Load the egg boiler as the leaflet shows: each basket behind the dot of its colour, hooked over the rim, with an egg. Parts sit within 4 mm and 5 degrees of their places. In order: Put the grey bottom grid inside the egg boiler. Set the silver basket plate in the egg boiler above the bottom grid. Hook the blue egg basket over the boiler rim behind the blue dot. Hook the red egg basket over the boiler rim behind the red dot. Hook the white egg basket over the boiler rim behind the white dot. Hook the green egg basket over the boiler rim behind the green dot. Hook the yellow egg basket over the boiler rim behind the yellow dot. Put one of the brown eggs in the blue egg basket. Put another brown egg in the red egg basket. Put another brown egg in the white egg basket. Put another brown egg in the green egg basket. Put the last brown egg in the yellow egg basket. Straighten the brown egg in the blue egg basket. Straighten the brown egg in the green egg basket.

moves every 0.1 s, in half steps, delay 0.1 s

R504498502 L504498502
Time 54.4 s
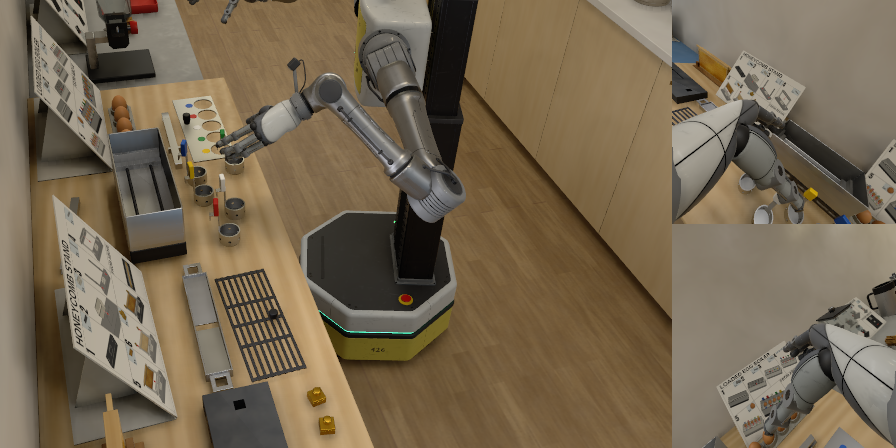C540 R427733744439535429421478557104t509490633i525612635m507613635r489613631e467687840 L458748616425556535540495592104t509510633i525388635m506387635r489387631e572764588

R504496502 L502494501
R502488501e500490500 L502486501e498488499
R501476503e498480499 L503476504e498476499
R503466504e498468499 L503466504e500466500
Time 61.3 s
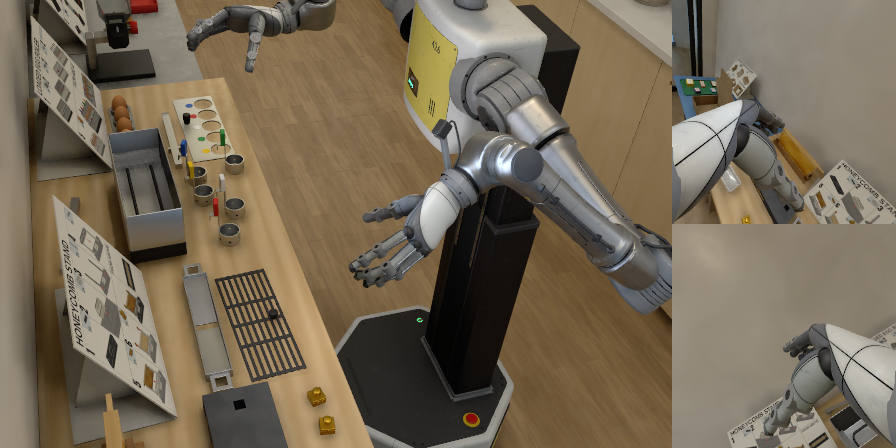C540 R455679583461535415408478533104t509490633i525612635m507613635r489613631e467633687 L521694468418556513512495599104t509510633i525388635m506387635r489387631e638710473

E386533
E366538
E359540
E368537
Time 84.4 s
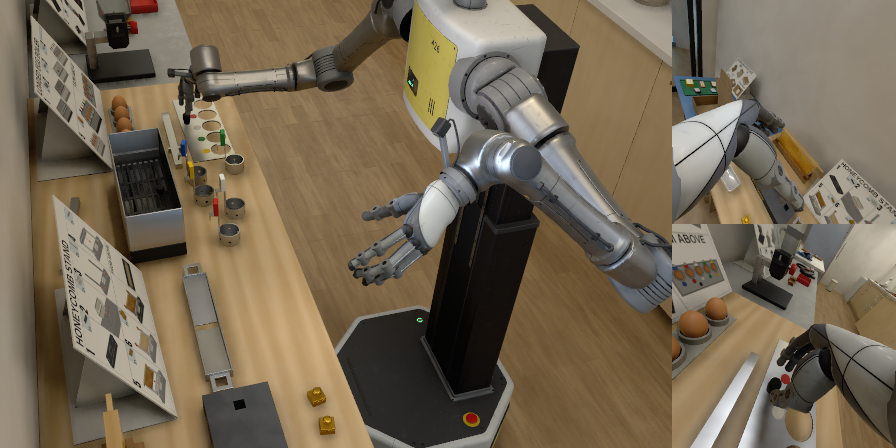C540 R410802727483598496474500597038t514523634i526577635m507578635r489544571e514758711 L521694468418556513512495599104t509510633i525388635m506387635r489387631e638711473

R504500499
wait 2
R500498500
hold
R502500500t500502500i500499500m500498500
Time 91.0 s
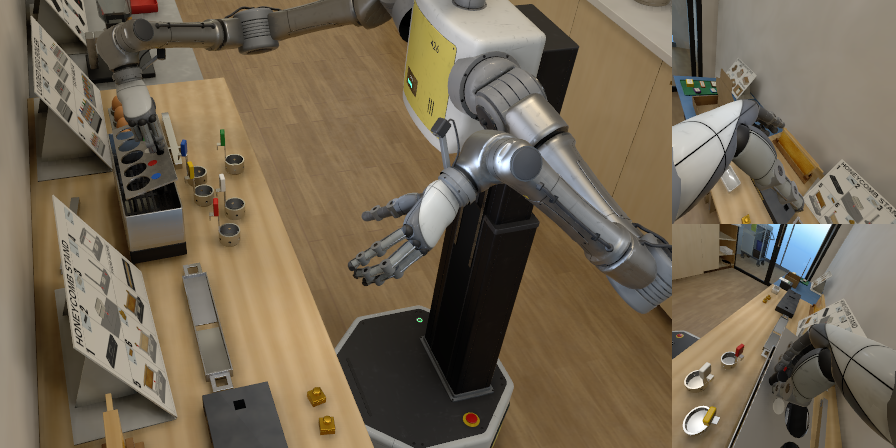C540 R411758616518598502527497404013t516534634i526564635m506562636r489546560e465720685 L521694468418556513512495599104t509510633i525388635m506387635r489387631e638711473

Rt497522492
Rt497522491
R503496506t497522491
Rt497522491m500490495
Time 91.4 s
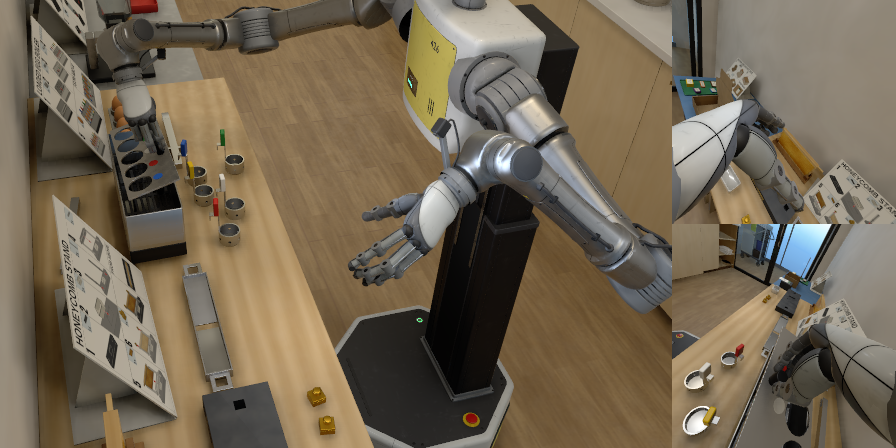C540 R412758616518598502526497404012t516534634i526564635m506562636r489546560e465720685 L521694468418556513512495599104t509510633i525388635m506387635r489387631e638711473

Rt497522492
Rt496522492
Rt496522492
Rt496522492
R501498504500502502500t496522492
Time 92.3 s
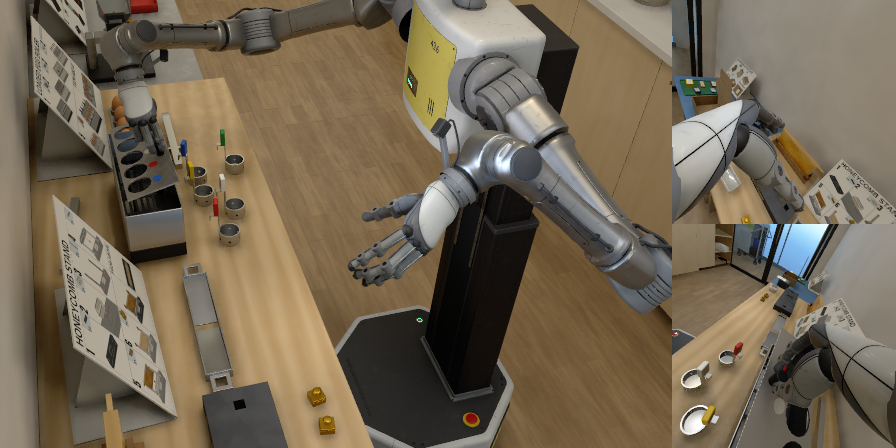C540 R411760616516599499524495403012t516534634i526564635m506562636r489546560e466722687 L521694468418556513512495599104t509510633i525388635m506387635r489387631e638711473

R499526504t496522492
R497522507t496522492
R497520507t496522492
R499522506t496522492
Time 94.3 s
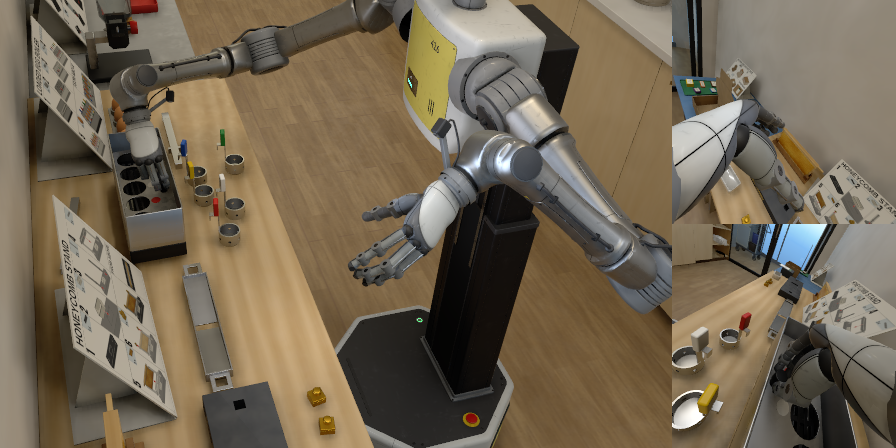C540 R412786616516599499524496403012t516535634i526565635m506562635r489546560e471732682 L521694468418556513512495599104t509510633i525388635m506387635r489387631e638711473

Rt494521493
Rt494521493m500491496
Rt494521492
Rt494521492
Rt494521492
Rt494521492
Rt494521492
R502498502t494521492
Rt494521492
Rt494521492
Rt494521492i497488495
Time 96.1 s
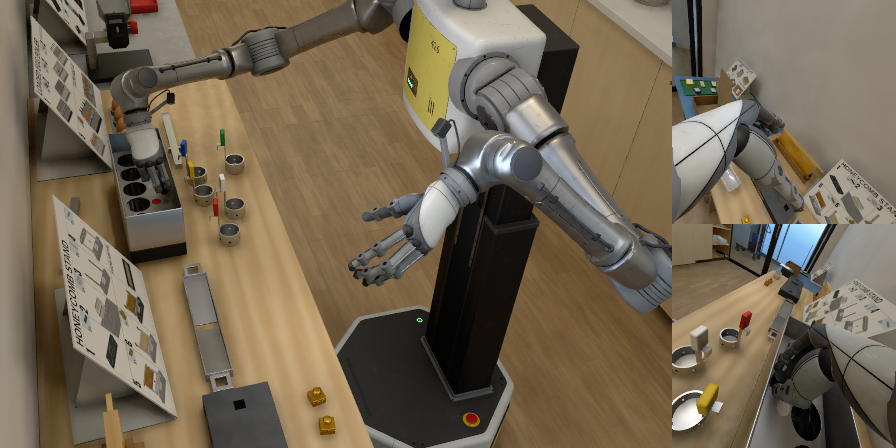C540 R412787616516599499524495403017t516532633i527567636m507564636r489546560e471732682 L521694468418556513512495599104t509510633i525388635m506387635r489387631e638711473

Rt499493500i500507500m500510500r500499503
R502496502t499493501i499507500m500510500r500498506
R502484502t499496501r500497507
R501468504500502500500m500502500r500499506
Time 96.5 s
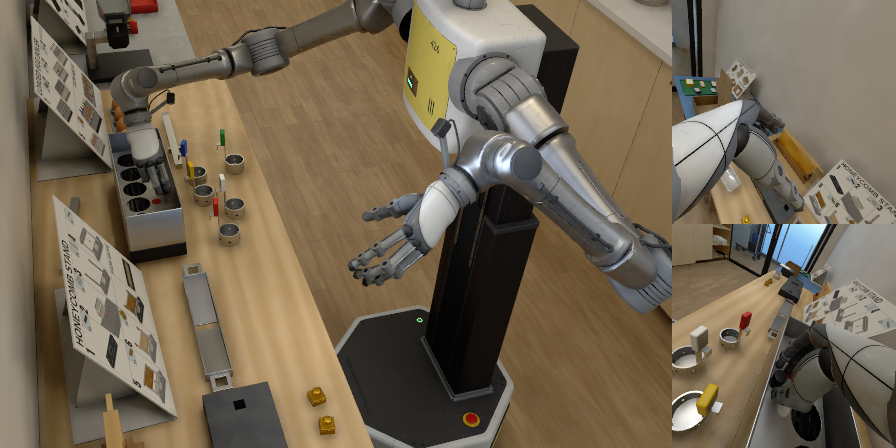C540 R412786616516599499524495403032t514525634i526574636m507574636r489544566e470732682 L521694468418556513512495599104t509510633i525388635m506387635r489387631e638711473

R501448506500508498500t500502500r500500505
R502434512501516494500r500500503
R502438522502534487500
R502454532502552479500r500500501
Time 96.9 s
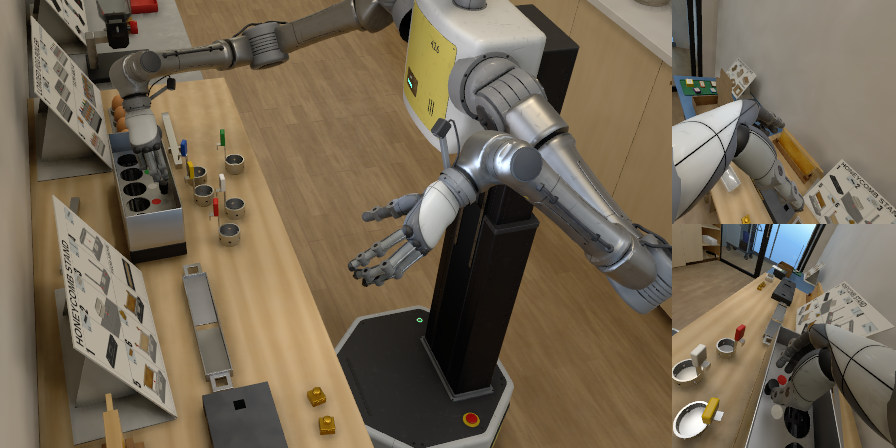C540 R413773618521598497506496400031t515527634i526574636m507574636r489543571e471729688 L521694468418556513512495599104t509510633i525388635m506387635r489387631e638711473

R503470546499562476500
R505480556497564474500
R508490564495566474500
R511496569491566475500
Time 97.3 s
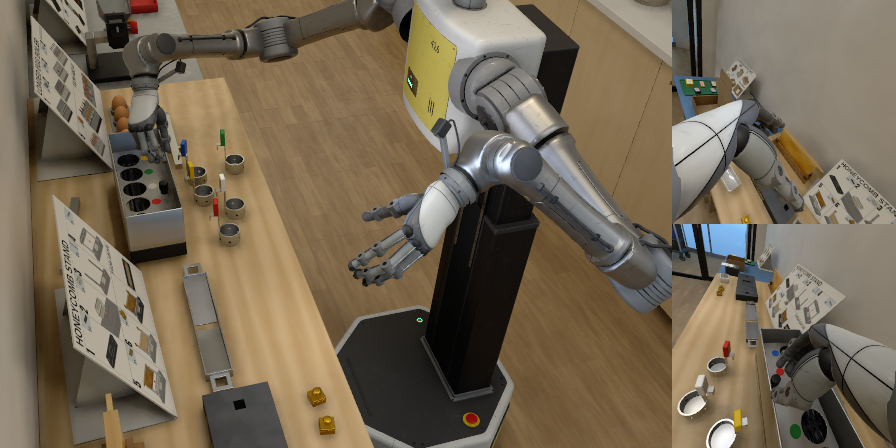C540 R414770629534592482460497408031t515527634i526574636m507574636r489544571e479733702 L521694468418556513512495599104t509510633i525388635m506387635r489387631e638711473

R512498573490564478500
R512500573486564478500
R514500571484564481500
R514500571482564483500e584522567
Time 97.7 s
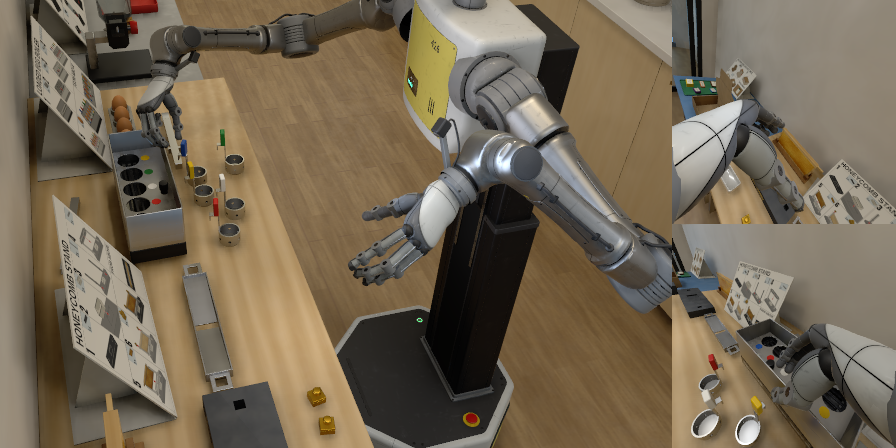C540 R416769641534585461427498432031t515527634i526574636m507574636r489544571e494738718 L521694468418556513512495599104t509510633i525388635m506387635r489387631e638711473

R516498570481564485500e591524560
R516502570477564486500
R516510562475564488500
R517520554476564492500
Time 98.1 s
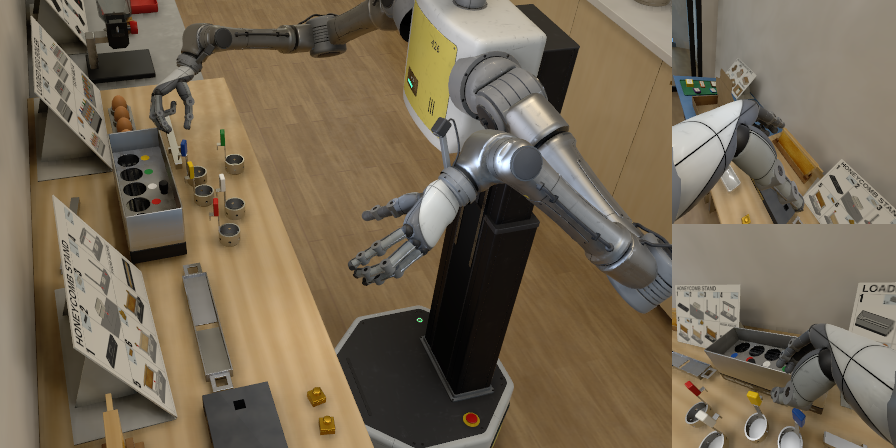C540 R418769655515573434403499477031t515527634i526574636m507574636r489544571e513744728 L521694468418556513512495599104t509510633i525388635m506387635r489387631e638711473

R514534542477562496500
R514548530479554498500
R509550515487534498500
R505544505494516499500
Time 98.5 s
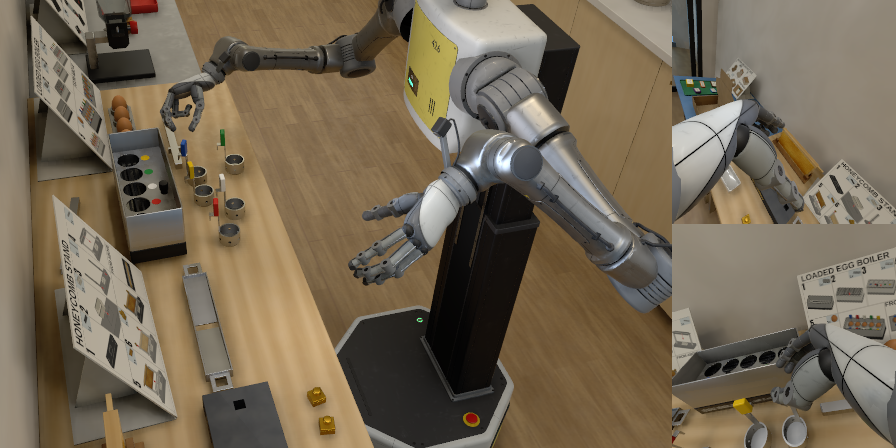C540 R419776660494565424400500508031t515527634i526574636m507574636r489544571e531757723 L521694468418556513512495599104t509510633i525388635m506387635r489387631e638710473

R502528502
R502514502
hold
hold
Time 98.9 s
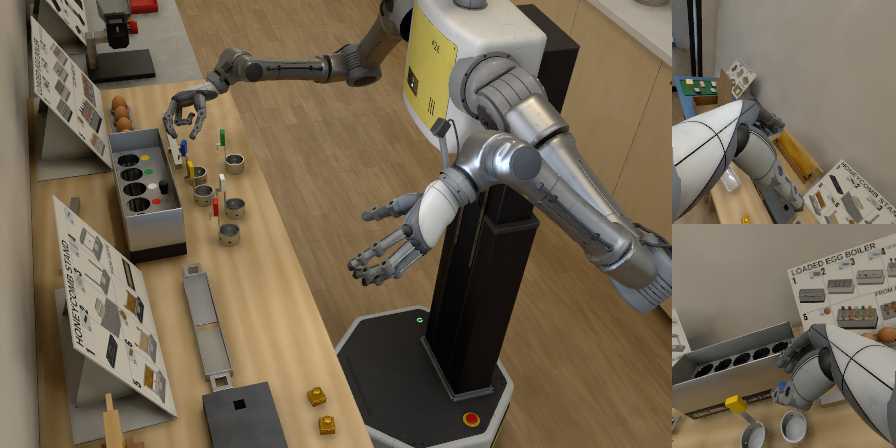C540 R419780660493564424400500510031t515527634i526574636m507574636r489544571e533759721 L521694468418556513512495599104t509510633i525388635m506387635r489387631e638710473

hold
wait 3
R500498500
hold
hold
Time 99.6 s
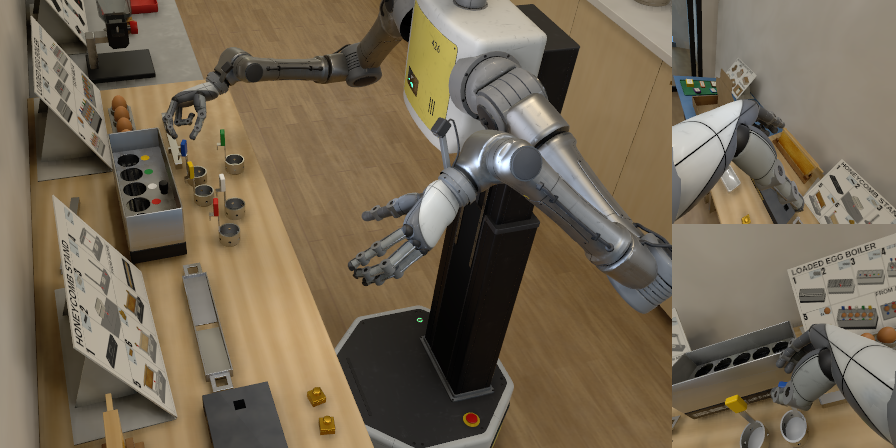C540 R419780660493564424400500510031t515527634i526574636m507574636r489544571e533759721 L521694468418556513512495599104t509510633i525388635m506387635r489387631e638711473

hold
R502512502t501503500i500496500m500496500
R503524504t501505500i500494500m500495500
R503532504i500494500m500494500
R500530502t501504500i500494500m500494500
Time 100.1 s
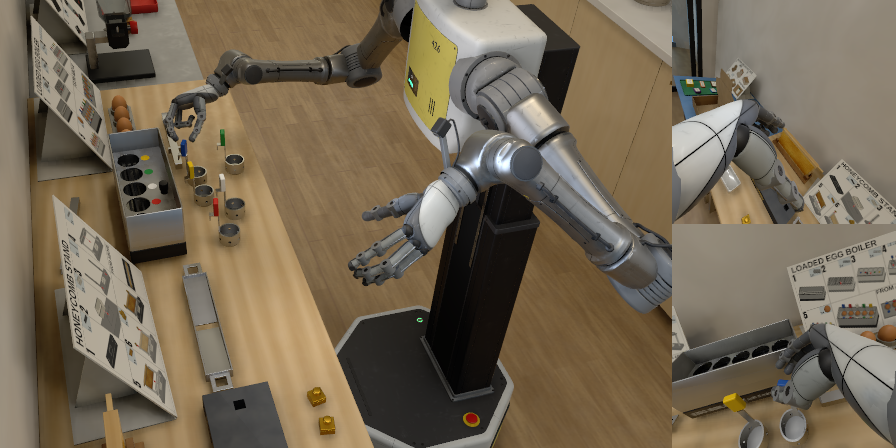C540 R419784660493564424400500510023t515531634i526569636m507570636r489544571e533759720 L521694468418556513512495599104t509510633i525388635m506387635r489387631e638711473

R500528502t501504500i500494500m500494500
R502522502t501504500i500494500m500494500
R502514502t501504500i500494499m500494499
Rt501504500i500493499m500494499
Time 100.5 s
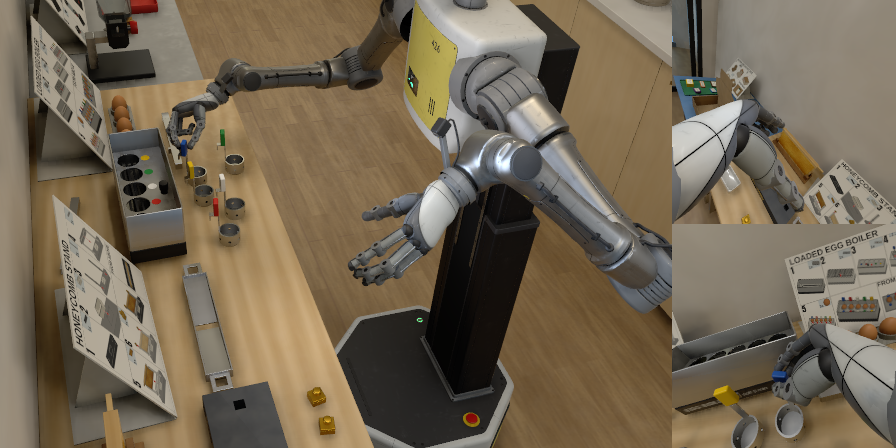C540 R419789660493564423400500510010t516535634i526562636m507562636r489544571e534760719 L521694468418556513512495599104t509510633i525388635m506387635r489387631e638711473

Rt500500499i500499500m500499500
Rt501506498i499498499m500498499r500500499
Rt501512497i498495498m499496498r500500497
Rt501515496i498493498m499494497
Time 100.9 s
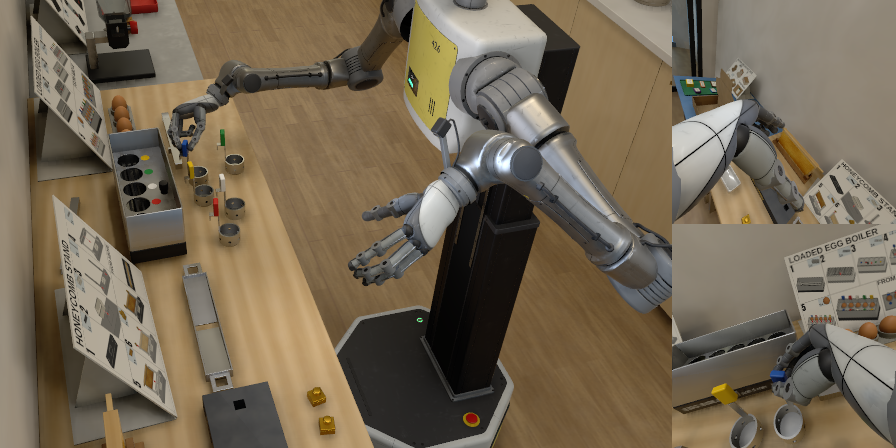C540 R419789660493564424400500510009t516536634i526560636m507561635r489544571e534760719 L521694468418556513512495599104t509510633i525388635m506387635r489387631e638711473

Rt501514496r500500497
Rt501514496i499492497m500492497r500500497
Rt501514496r500500497
R500496502t501514496m500493497r500500497
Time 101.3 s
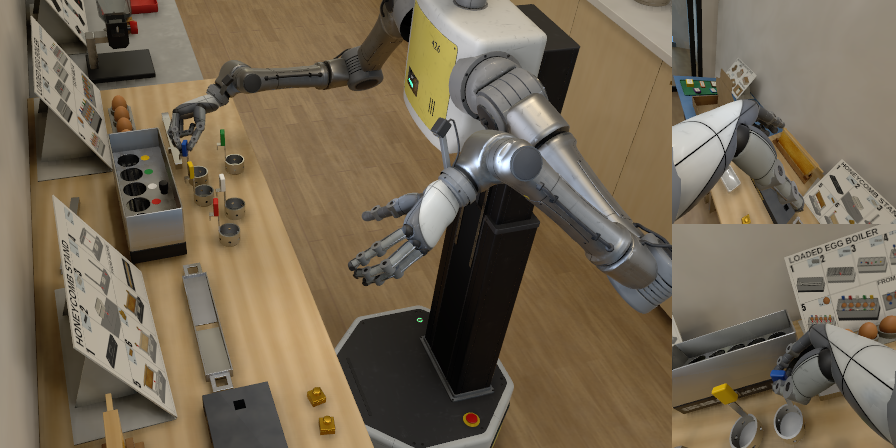C540 R419789660493564424400500510007t516536634i526560636m507560636r489544566e534760719 L521694468418556513512495599104t509510633i525388635m506387635r489387631e638711473

R500482502t501515495r500501497
R500458502t501515495r500501497
R502422502500498502500t501515495r500501497
R502392498500494500500t501515496
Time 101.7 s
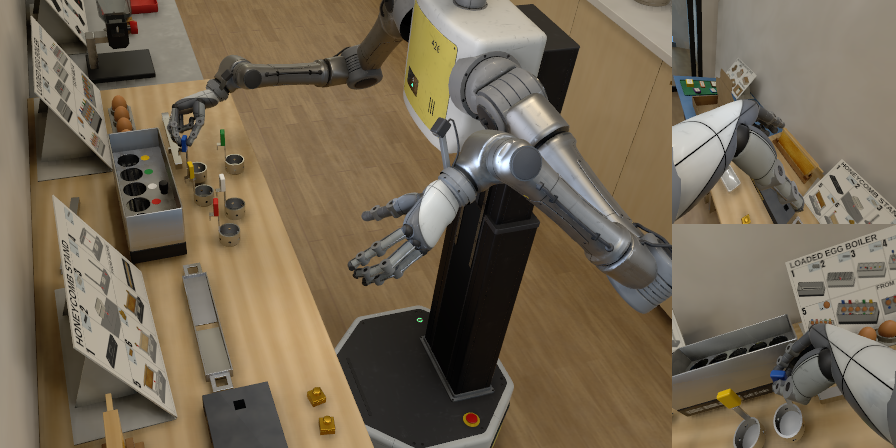C540 R419779660493564424400500509007t516537634i526560635m507560636r489545562e533759721 L521694468418556513512495599104t509510633i525388635m506387635r489387631e638711473

R497374486500490500500t501514495r500501498
R490372471500484500500t501515495
R483384444500480500500t501515495r500501499e420462505
R478404417500478500500t501515495
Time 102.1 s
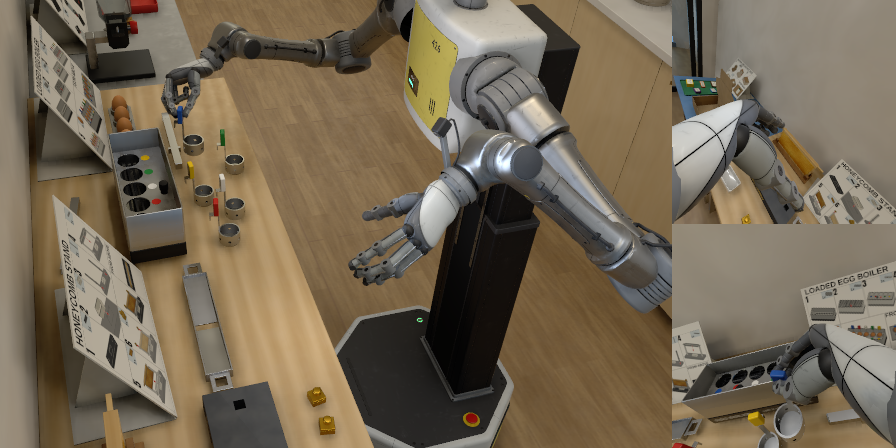C540 R417755652502565424400500498007t516537634i526560635m507560636r489546560e521751726 L521694468418556513512495599104t509510633i525388635m506387635r489387631e638710473

R473432391500480500500t501515496
R468456378498482500500t501515496
R469474372498484500500t501515495
R469480370500484500500t501515495
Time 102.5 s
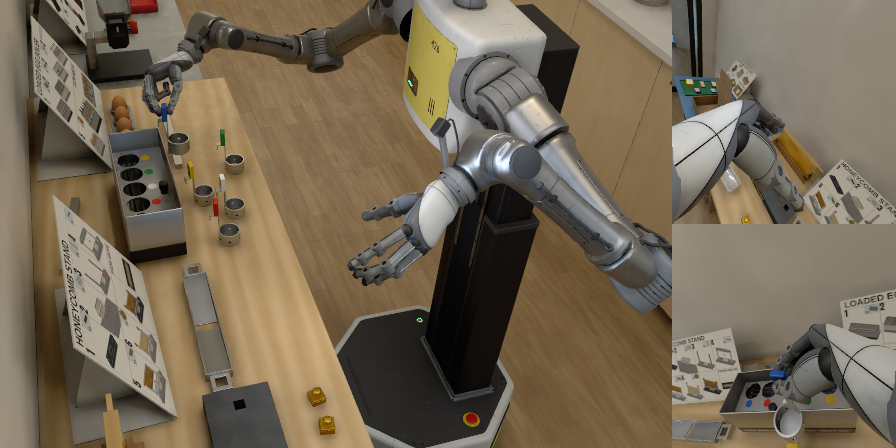C540 R410746626512564424401500485007t516537634i526560635m507560636r489546560e502748714 L521694468418556513512495599104t509510633i525388635m506387635r489387631e638710473

R469484370500484500500t501515495
R469488370498484500500t501515495
R467500372498484500500t501515495
R466520378500484502500t501515495
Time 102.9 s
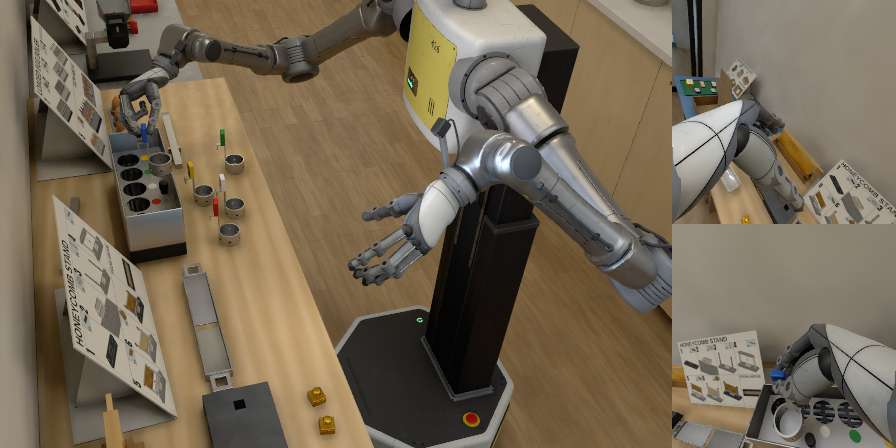C540 R405745603520564426403501474007t516537634i526560635m507560636r489546560e486746696 L521694468418556513512495599104t509510633i525388635m506387635r489387631e638711473

R468556408500488502500t501515495
R475586444500492502500t501515495
R484582479t501515495
R493554495t501515495
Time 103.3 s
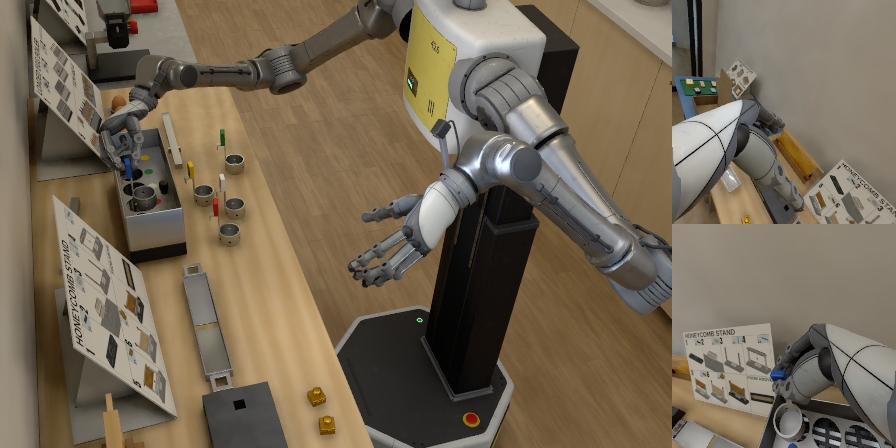C540 R399759588526565428406501467007t516537634i526560635m507560636r489546560e482746683 L521694468418556513512495599104t509510633i525388635m506387635r489387631e638711473

R497528505t501515495
R501512504t501515495
Rt501515495
Rt501515495
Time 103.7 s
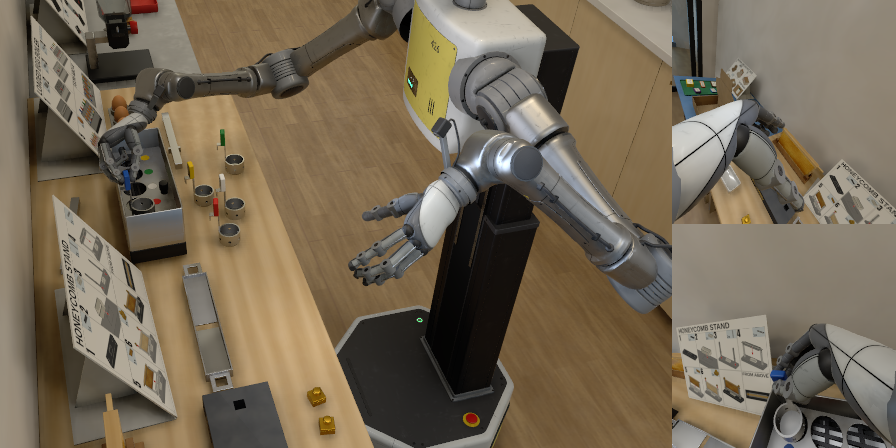C540 R399763589525565428405500468007t516537634i526560635m507560636r489546560e483747683 L521694468418556513512495599104t509510633i525388635m506387635r489387631e638711473

Rt501515495
Rt501515495
Rt501515495
Rt501515495
Rt501515495
Rt501515495
Rt501515495
Rt501515495
Rt501515495
Rt501515495
R498500502500502498500t501515495
R494504501t501515495
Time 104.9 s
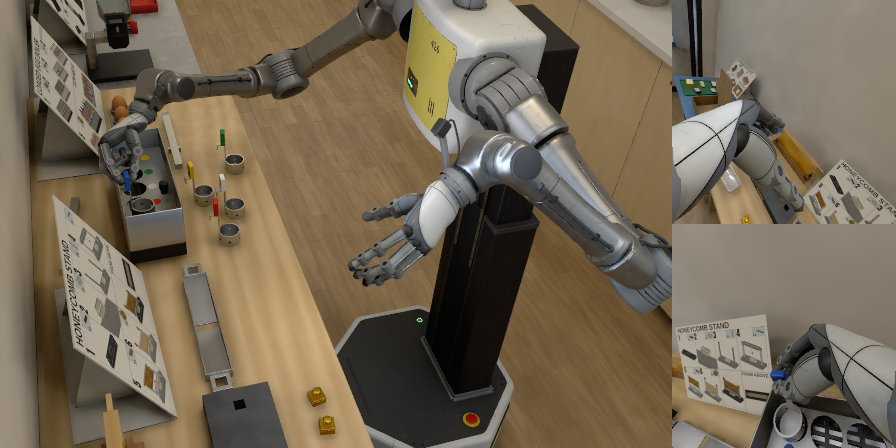C540 R399763589525565428405500468007t516537634i526560635m507560636r489546560e483747682 L521694468418556513512495599104t509510633i525388635m506387635r489387631e638711473

R492512502502504498500t501515495i498494498
R492518502502504498500t501515495
R496520501t501515495
R500522502t501514495i499493497
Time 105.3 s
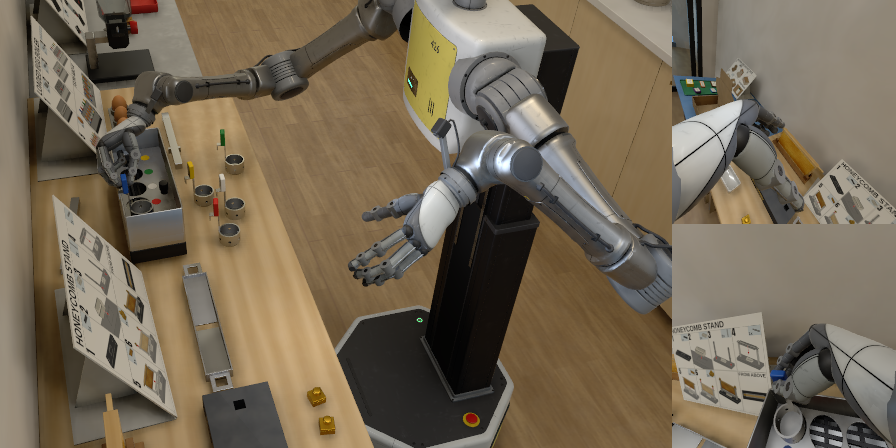C540 R397766588524565428405502470007t516537634i526560636m507560636r489546560e483748681 L521694468418556513512495599104t509510633i525388635m506387635r489387631e638711473

R502522502t501514495
R501522504t501515495m499492496
R501516504t501515495
R502508502t501515495i498494498
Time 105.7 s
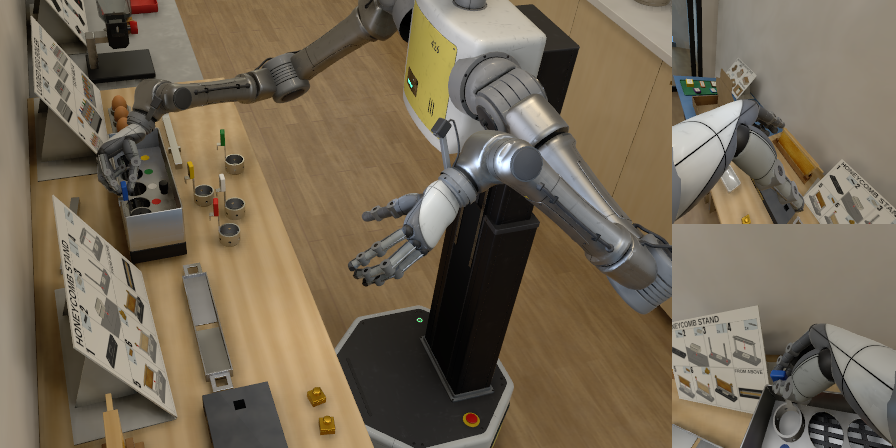C540 R397771588524565428405502470007t516537634i526560635m507560635r489546560e484749680 L521694468418556513512495599104t509510633i525388635m506387635r489387631e638711473

R502502502t501515495
Rt501515495
Rt501515496i499493498
Rt501515496
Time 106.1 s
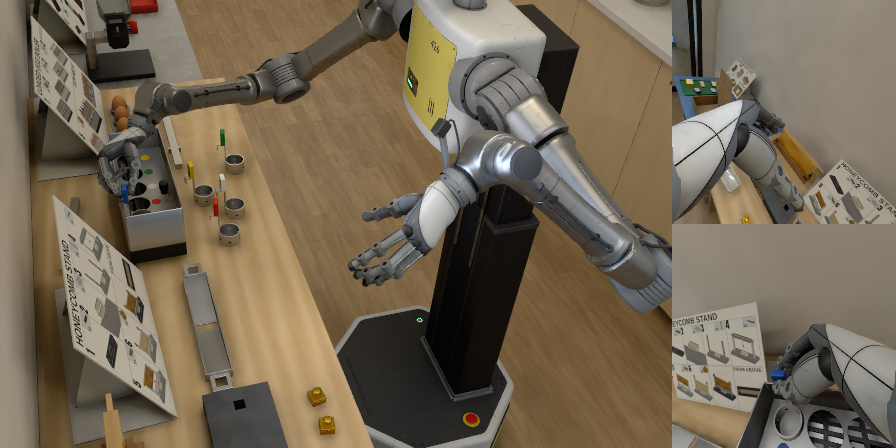C540 R397772588524565428405502470007t516537634i525560635m507560635r489546560e484749680 L521694468418556513512495599104t509510633i525388635m506387635r489387631e638711473

Rt501515496
Rt501508498i499497499m500496499
R500500502t500500499i499500500m500499500
Ri500501500m500501500
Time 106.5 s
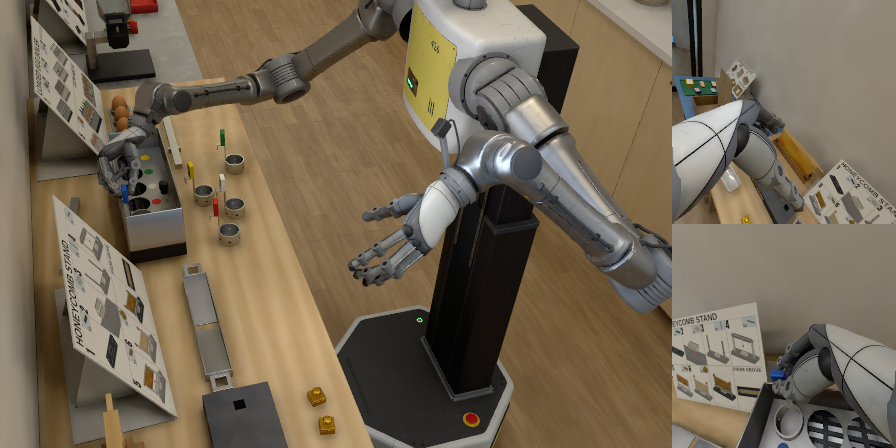C540 R397772588524565428405502470008t516536635i526560636m507561636r489546560e484749680 L521694468418556513512495599104t509510633i525388635m506387635r489387631e638711473

Rt500500499
Rt500500499i500501500m500501500
Rt500499500i500502499m500501499
R503498504t499496500i500505499m500505499r500500501
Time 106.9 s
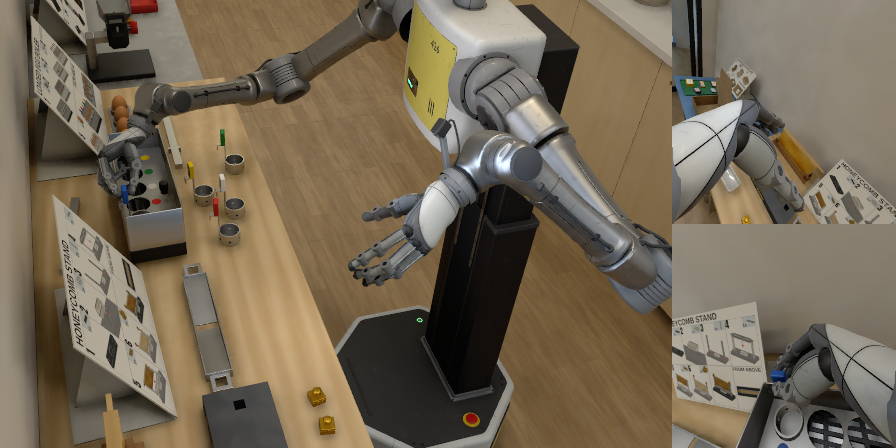C540 R397772588524565428405502470011t516534634i526562636m507562636r489546560e484749680 L521694468418556513512495599104t509510633i525388635m506387635r489387631e638711473

Rt499492501i500510500m500510500r500498505
R503490504t499492500i500511500m500511500r500499506
R502478502t499496500r500499506
R505458503i500503500r500499506
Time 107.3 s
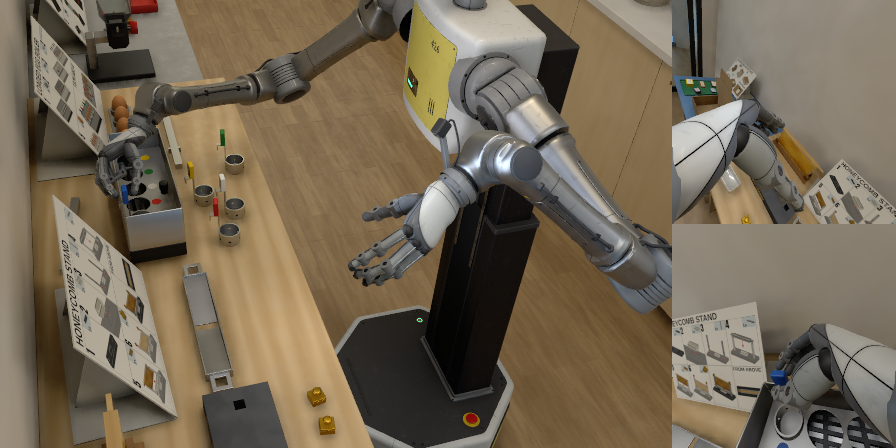C540 R397770588524565428405502470031t515526634i526573635m507574635r489545566e483749680 L521694468418556513512495599104t509510633i525388635m506387635r489387631e638711473

R511438504500502500500t500501500
R537446513500506500500r500499503
R580476523500510502500
R612512533498512502500
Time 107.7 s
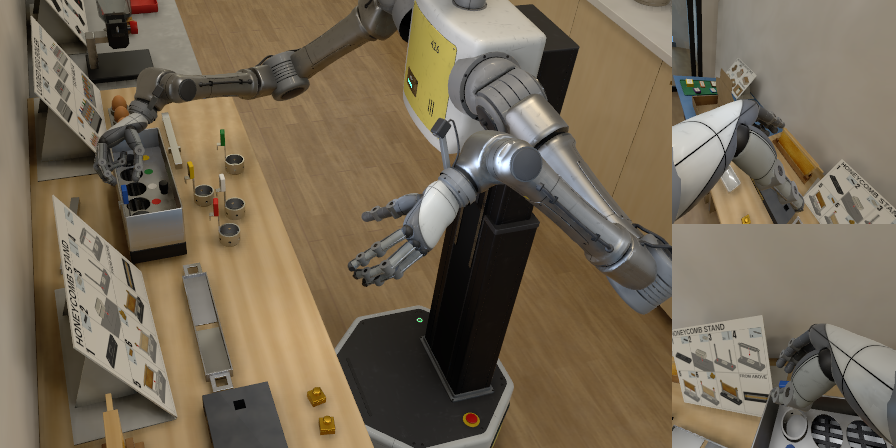C540 R402761590522565427404502473031t515527634i526574635m507574635r489543571e488751685 L521694468418556513512495599104t509510633i525388635m506387635r489387631e638711473

R623532535498512500500
R623544533498512500500
R623548533498510500500
R620548532498508500500
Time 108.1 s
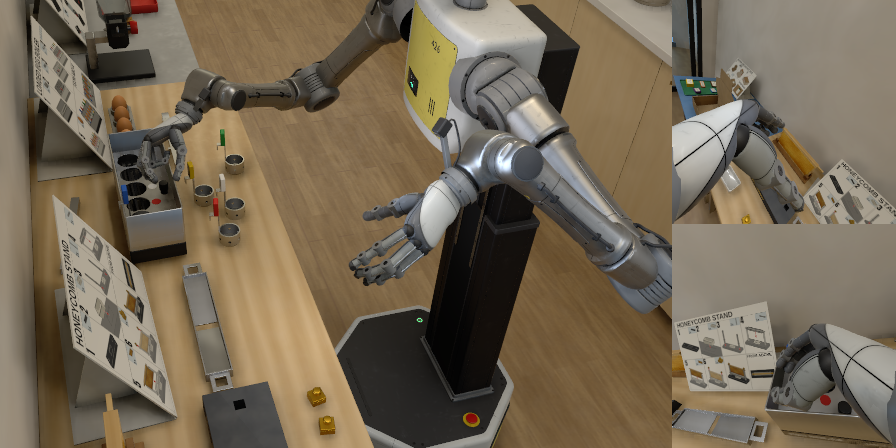C540 R425767596513565425401500483031t515527634i526574635m507574635r489543571e512765693 L521694468418556513512495599104t509510633i525388635m506387635r489387631e638711473

R614548531498508498500
R586546524498506498500
R547542513
R515532505500500500500
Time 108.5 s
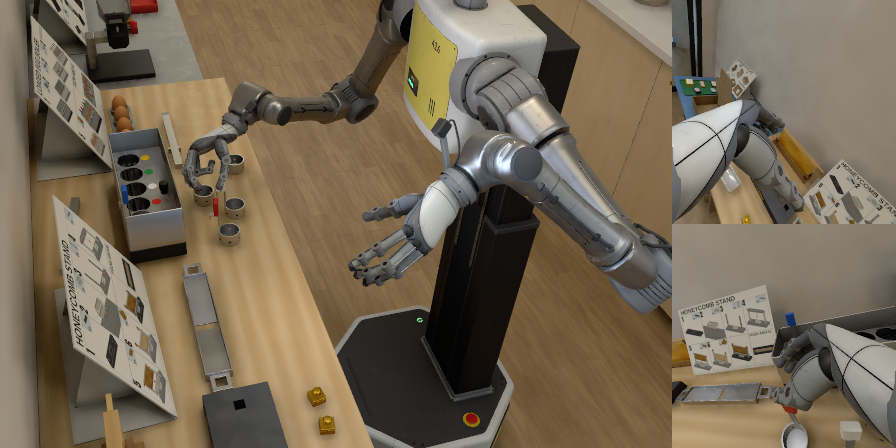C540 R445776602509564424401500489031t515527634i526574635m507574635r489543571e533772696 L521694468418556513512495599104t509510633i525388635m506387635r489387631e638710473

R502520502
hold
hold
hold
